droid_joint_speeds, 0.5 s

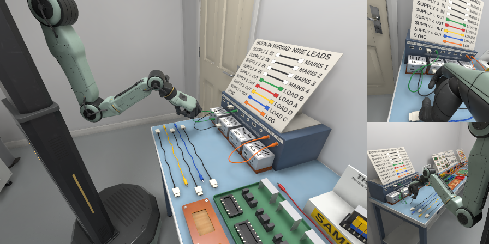R joints 54 -3 123 10 -82 17, 413 -329 91, 27 17 -95, 46 -89 -3, 15, tips 22 32 128, 23 81 130, 7 52 90, -13 48 80. Torso joints 711. Base. Camera -209 -826 547, 64 55 -53, 63 -77 -4

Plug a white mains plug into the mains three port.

[0.29, 0.02, -0.23, 0.59, -0.11, -0.87, 0.87, 0.000, 0.000, 0.000, 0.000, 0.000, 0.000, 0.000, 0.000, 0.000, 0.000, 0.000, 0.000, 0.000, 0.000, 0.000, 0.000]
